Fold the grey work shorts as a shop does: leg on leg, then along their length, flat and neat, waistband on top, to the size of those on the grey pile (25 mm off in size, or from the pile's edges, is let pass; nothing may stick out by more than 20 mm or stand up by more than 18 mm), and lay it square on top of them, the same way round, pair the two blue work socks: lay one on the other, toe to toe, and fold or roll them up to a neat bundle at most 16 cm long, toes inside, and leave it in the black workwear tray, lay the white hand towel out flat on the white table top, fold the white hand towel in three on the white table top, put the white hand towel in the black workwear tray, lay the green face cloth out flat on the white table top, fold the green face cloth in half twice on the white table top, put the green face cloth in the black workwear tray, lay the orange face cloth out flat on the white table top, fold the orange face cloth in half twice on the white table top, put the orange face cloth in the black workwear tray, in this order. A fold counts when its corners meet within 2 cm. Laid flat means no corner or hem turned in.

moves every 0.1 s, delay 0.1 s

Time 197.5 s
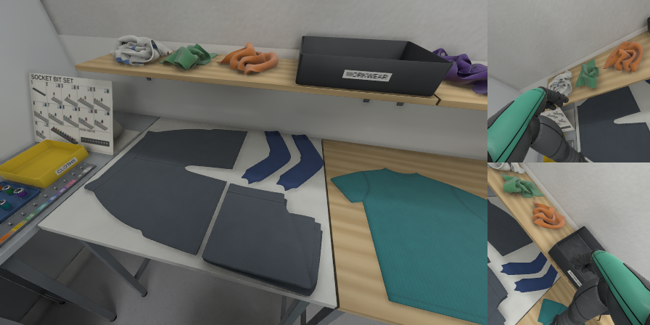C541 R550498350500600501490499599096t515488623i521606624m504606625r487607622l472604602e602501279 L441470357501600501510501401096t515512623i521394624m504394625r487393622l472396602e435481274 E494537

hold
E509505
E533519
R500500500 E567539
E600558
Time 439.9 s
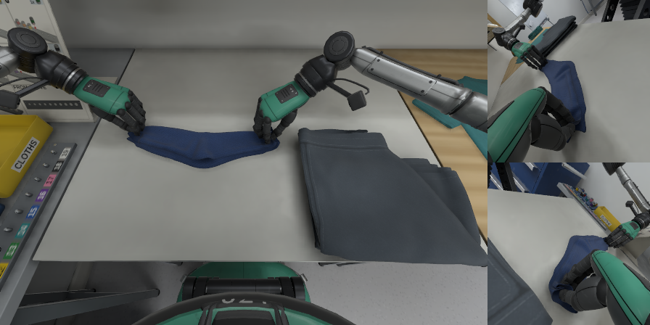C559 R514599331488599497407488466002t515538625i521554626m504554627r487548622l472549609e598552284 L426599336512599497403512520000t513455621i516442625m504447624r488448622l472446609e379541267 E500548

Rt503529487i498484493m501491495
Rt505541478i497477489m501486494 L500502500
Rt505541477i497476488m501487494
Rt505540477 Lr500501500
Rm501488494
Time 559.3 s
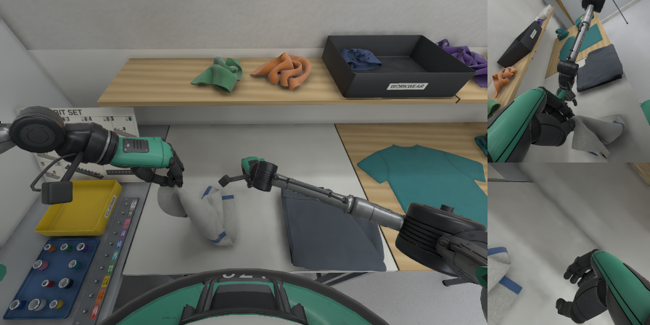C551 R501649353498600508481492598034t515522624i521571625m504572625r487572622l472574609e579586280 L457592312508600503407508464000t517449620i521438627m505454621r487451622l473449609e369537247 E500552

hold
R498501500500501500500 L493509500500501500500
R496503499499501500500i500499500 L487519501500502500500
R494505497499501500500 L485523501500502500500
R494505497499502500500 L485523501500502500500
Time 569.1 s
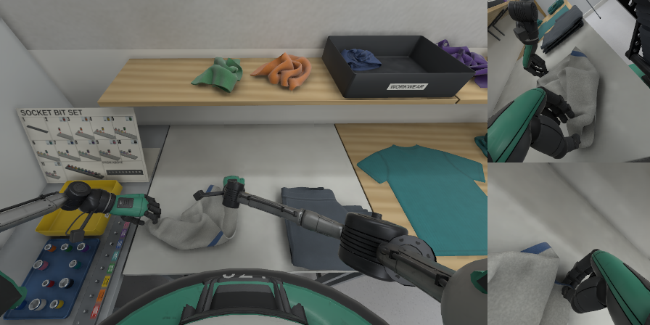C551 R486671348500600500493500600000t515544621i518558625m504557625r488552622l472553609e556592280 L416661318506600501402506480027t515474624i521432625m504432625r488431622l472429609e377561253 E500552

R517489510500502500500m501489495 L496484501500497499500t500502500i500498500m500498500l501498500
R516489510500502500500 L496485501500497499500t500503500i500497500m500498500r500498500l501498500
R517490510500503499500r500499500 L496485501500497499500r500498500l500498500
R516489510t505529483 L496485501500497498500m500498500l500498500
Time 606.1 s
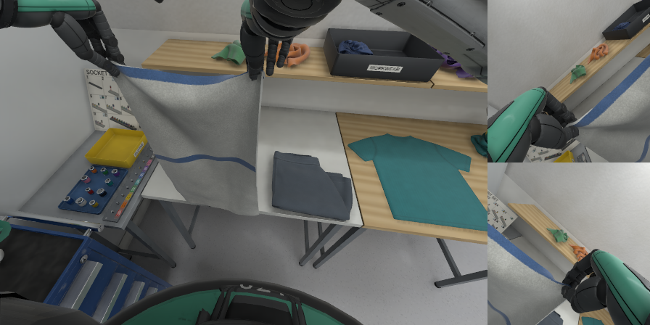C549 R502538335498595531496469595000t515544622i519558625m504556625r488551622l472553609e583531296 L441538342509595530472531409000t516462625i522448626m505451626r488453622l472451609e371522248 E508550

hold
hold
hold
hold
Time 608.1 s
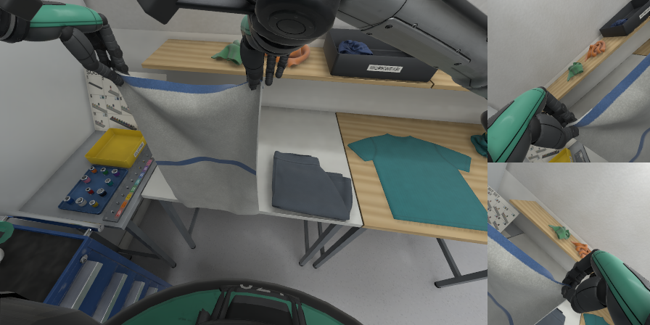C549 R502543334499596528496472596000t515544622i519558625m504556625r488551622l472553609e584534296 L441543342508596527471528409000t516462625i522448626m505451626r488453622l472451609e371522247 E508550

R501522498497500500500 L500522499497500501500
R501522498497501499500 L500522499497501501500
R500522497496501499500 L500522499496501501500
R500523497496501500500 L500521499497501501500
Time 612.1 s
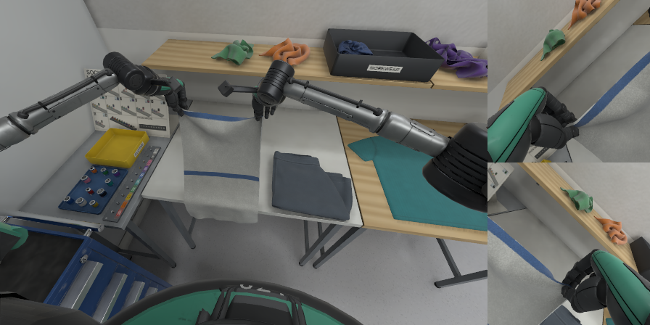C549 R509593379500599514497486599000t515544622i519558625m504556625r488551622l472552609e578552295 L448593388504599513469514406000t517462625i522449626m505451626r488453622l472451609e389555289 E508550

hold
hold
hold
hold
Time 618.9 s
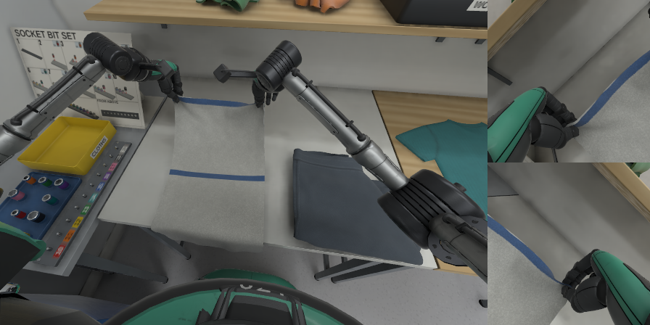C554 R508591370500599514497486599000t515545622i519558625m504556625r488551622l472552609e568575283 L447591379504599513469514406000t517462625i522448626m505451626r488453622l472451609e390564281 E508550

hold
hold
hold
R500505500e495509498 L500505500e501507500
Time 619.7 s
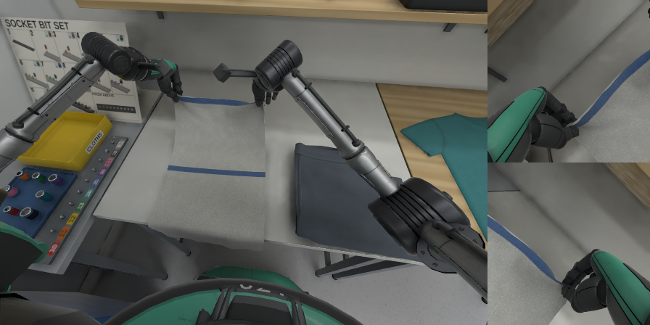C555 R507592368500599513497487599000t515545622i519558625m504556625r488551622l472552609e564578280 L446592377504599512469513406000t517462625i522448626m505451626r488453622l472451609e390564279 E508550

R499522500e491532498 L500522500e500526501
R500518499e493529500 L500518499e500524502
R500517499e493529500 L500517500e500524502
R500517500e491530500 L501517500e500525502
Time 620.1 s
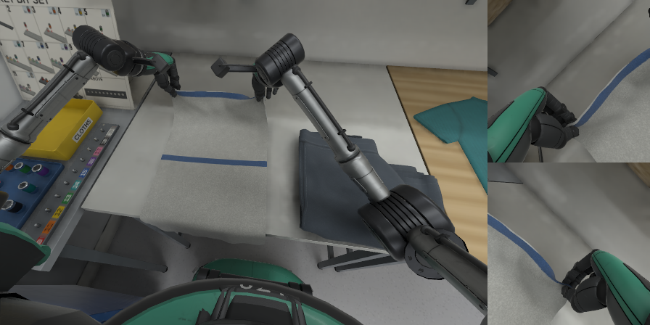C558 R507592364500599513497487599000t515545622i519558625m504556625r488551622l472552609e560582275 L446592373504599512469513406000t517462625i522448626m505451626r488453622l472451609e390566276 E508550

R500512500e489529502 L501512500e499523503
R500504500501500500500e489520501 L500504499e499516503
R500498499e493508500 L500498499501500500500e500507501
R499500499 L500498501
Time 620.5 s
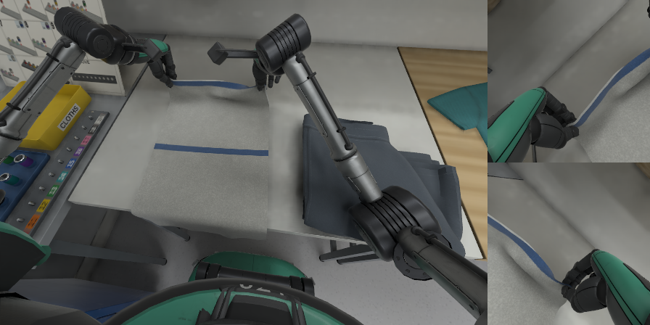C560 R506587361499599514497486599000t515545622i519558625m504556625r488551622l472552609e555585272 L445587369504599513469514406000t517462625i522448626m505451626r488453622l472451609e389567274 E508550

hold
hold
hold
E501497
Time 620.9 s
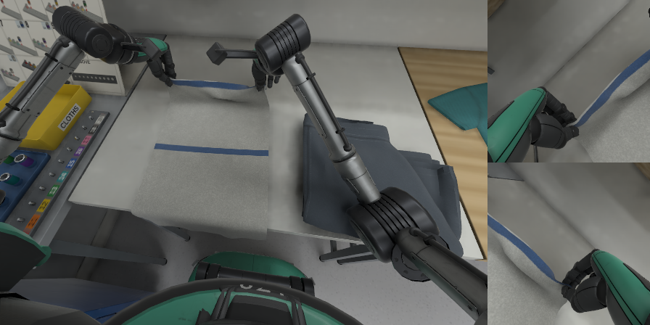C560 R506587360499599514497486599000t515545622i519558625m504556625r488551622l472552609e554585272 L445587369504599513469514406000t517462625i522448626m505451626r488453622l472451609e389567273 E508550

E505488
E508479
E508479
hold
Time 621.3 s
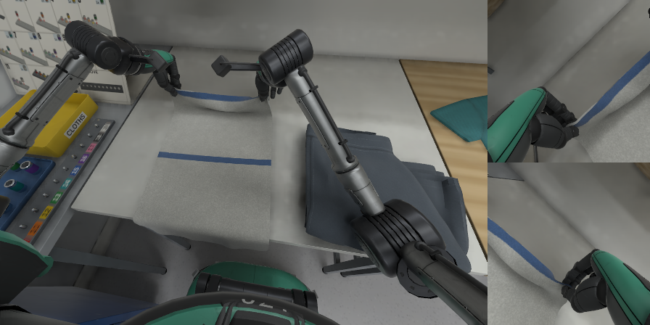C557 R509588359500599514499486599000t515545622i519558625m504556625r488551622l472552609e555586270 L448588369504599513467514407000t517462625i522448626m505451626r488453622l472451609e390568275 E509547

hold
hold
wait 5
R500499501 L500498500
R500491501e492494496 L500491500e503495499
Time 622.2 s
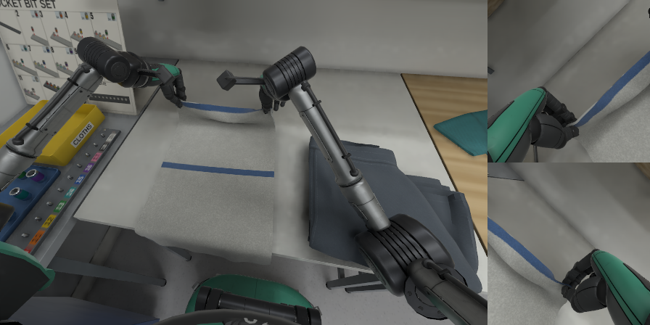C555 R510589359500599514500486599000t515545622i519558625m504556625r488551622l472552609e556587269 L450588370504599513466514407000t517462625i522448626m505451626r488453622l472451609e390569276 E510545

R501481500e485485491 L501482500e506488498
R500475499501500500500e485478490 L500476500501500500500e507482497
R499478498e486478490 L500478499e506482497
R500484500e487480490 L500484500e506484497
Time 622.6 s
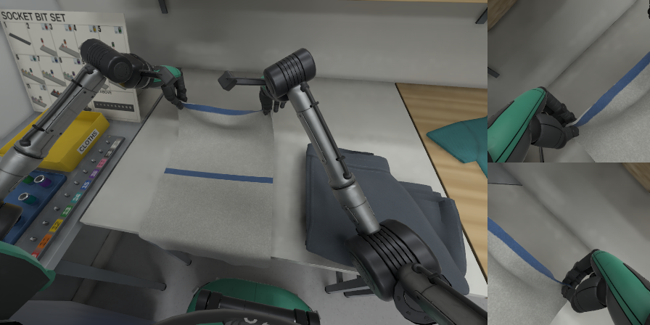C553 R511588361500599514500486599000t515545622i519558625m504556625r488551622l472552609e551588269 L450588372505599514466514407000t517462625i522448626m505451626r488453622l472451609e393571277 E510545

R501493501e488487492 L500493501499500500500e506491498
R500500501499500500500e492497495 Le504499499
L500503500
hold
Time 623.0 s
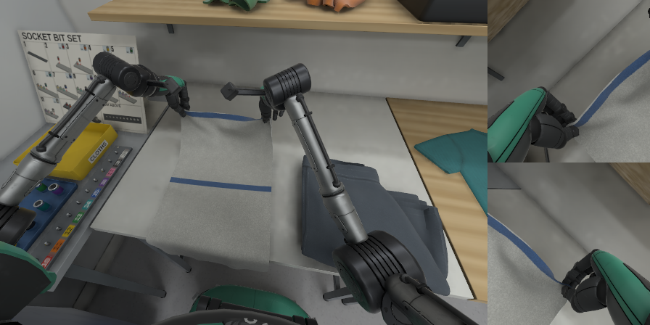C551 R511591365500599514500486599000t515545622i519558625m504556625r488551622l472552609e547589269 L451591375505599513466514407000t517462625i522448626m505451626r488453622l472451609e395574280 E510545

R500498500 L500498500
hold
hold
Re518495507
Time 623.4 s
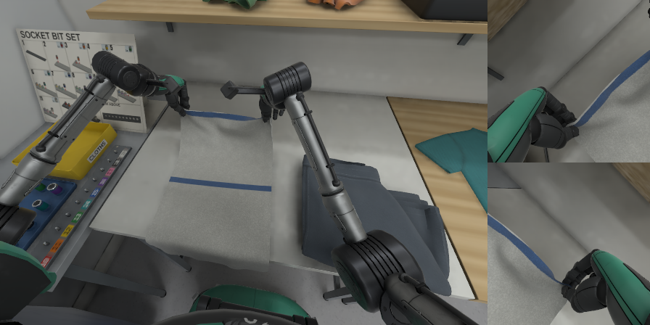C552 R511591364500599514500486599000t515545622i519558625m504556625r488551622l472552609e547589269 L451591375505599513466514407000t517462625i522448626m505451626r488453622l472451609e395574279 E510545

R499500500e536488514
Re542482516
Re540478516
Re537474516
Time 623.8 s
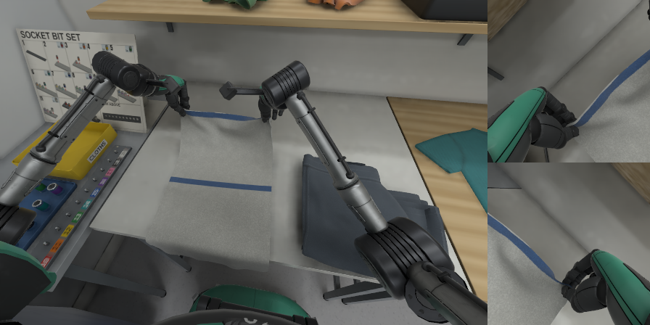C552 R511591364500599514500486599000t515545622i519558625m504556625r488551622l472552609e559585273 L451591375505599513466514407000t517462625i522448626m505451626r488453622l472451609e395574279 E510545

Re534471515
R501500499e531468514
Re527465513
Re523463513
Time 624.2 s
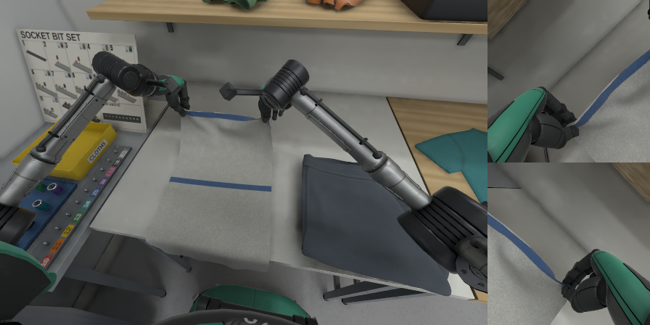C552 R511591364500599514500486599000t515545622i519558625m504556625r488551622l472552609e573572280 L451591375505599513466514407000t517462625i522448626m505451626r488453622l472451609e395574279 E510545

Re519461512
Re515460511
R501499500e510469507
Re504486503
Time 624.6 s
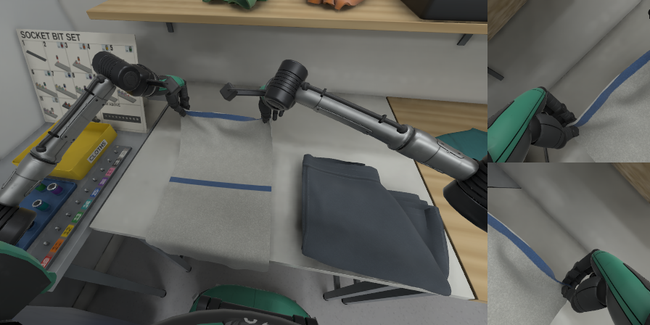C552 R511591364500599514500486599000t515545622i519558625m504556625r488551622l472552609e582556285 L451591375505599513466514407000t517462625i522448626m505451626r488453622l472451609e395574279 E510545

hold
R500500500499500500500
R500499500
hold
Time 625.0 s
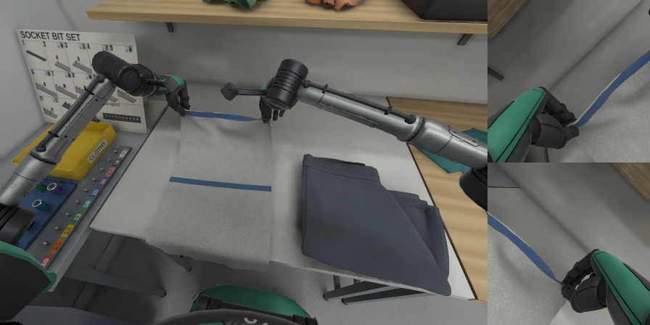C552 R511591364500599514500486599000t515545622i519558625m504556625r488551622l472552609e583552285 L451591375505599513466514407000t517462625i522448626m505451626r488453622l472451609e395574279 E510545

R500500501 L500500501
R502503506501500500500 L503503507501500500500
R505506512502500500500 L505507514502500500500
R506509516503500500500 L506508517502500499500
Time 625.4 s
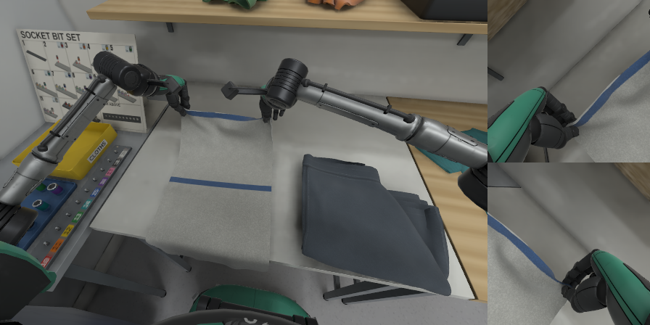C552 R512592366500599514500486599000t515545622i519558625m504556625r488551622l472552609e583552286 L451591377505599513466514407000t517462625i522448626m505451626r488453622l472451609e396574280 E510545

R506509516 L506509517502500499500
R506508516502500500500 L506508517503500499500
R506507516503500500500 L506508517503500499500
R506508516503500500500 L506508516
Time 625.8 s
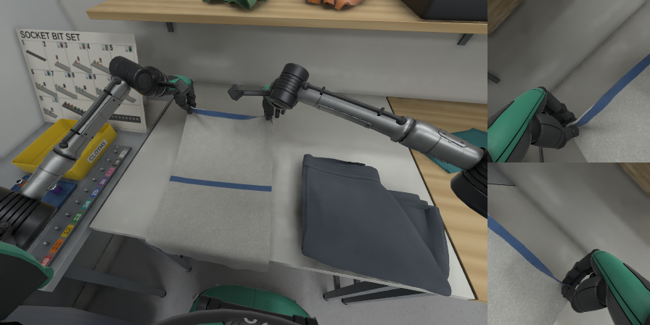C552 R514595373500599517500483599000t515545622i519558625m504556625r488551622l472552609e581554286 L454595384506598517466518408000t517462625i522448626m505451626r488453622l472451609e401576284 E510545

R506508516503500500500 L506508517503499499500
R506508516503500500500e496500502 L506508517
R506508515503500500500 L506508517503500499500
R505508515 L505508516
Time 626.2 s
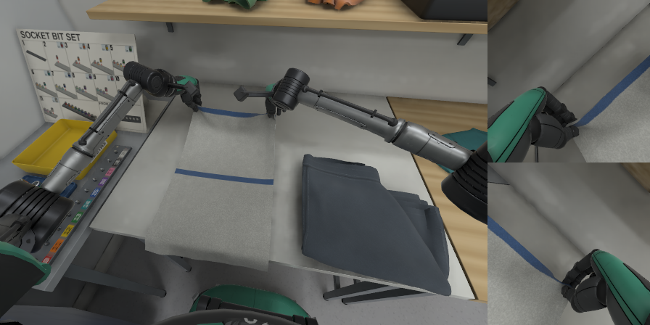C552 R517599380500598521500479598000t515545622i519558625m504556625r488551622l472552609e579555286 L456599392507598519467521408000t517462625i522448626m505451626r488453622l472451609e407577287 E510545

R504509514502500500500 L504509515502500500500
R504509514 L503509515
R504509514 L503509515502500499500
R503509514502500501500 L503508515
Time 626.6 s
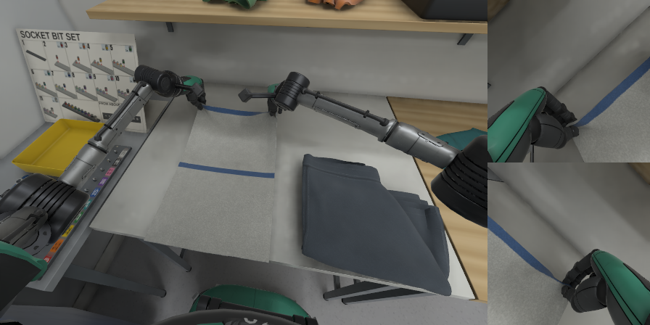C552 R519603387500597523500477597000t515545622i519558625m504556625r488551622l472552609e576556287 L458603399508597522466523409000t517462625i522448626m505451626r488453622l472451609e412577291 E510545

R503509514 L504509514
R503509514502501500500 L504509515502500500500
R504509514 L503509515502500500500
R503509514502500500500 L503509515
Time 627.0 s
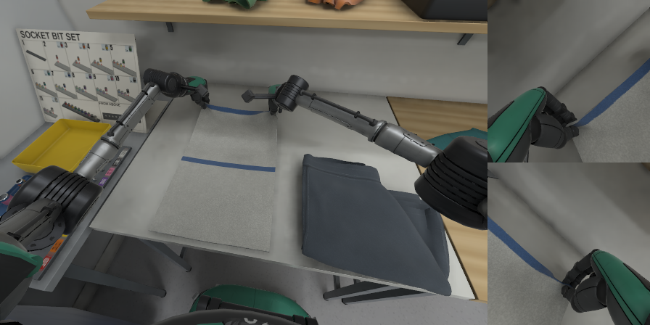C552 R520607393500597525500475597000t515545622i519558625m504556625r488551622l472552609e571557288 L460607406509597524467525409000t517462625i522448626m505451626r488453622l472451609e417576294 E510545

R503509514 L503509515502499499500
R504509514502500500500 L504508515
R504509514 L503508515502500500500
R503509514502500500500 L504509515
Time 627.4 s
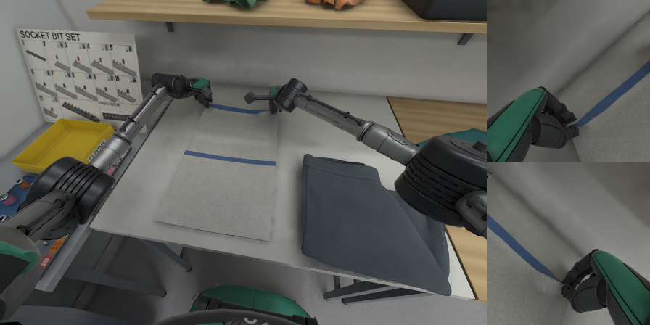C552 R522611399500596527500473596000t515545622i519558625m504556625r488551622l472552609e565558290 L461611412509596525468527409000t517462625i522448626m505451626r488453622l472451609e423575298 E510545

R503508513 L503509513502500500500
R502505508 L502505508
hold
hold
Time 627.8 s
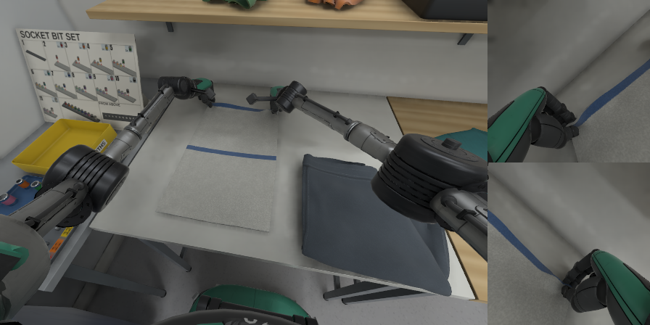C552 R523615404500596528500472596000t516545622i519558625m504556625r488551622l472552609e557558291 L463615418509596527467529410000t517462625i522448626m505451626r488453622l472451609e429572301 E510545

hold
hold
hold
L499499501
hold
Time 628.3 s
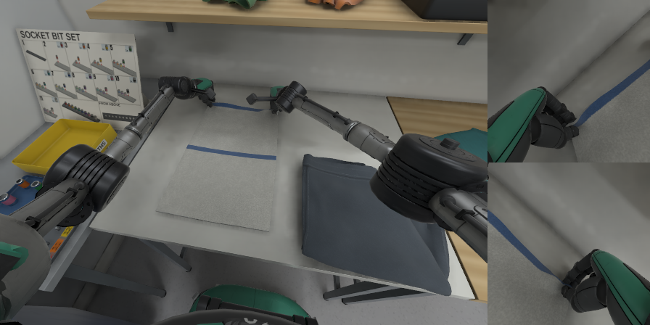C552 R523615405500596529500471596000t515545622i519558625m504556625r488551622l472552609e557558291 L463615418509596528467529410000t517462625i522448626m505451626r488453622l472451609e429572302 E510545

hold
hold
R500499502502500500500t504529484 L501499501501500499500t504459478
R500499503503500500500t503521489i501483493m500492496r500502500l500502500 L501499503t502467484i497519491m500509494r500499500l500498500
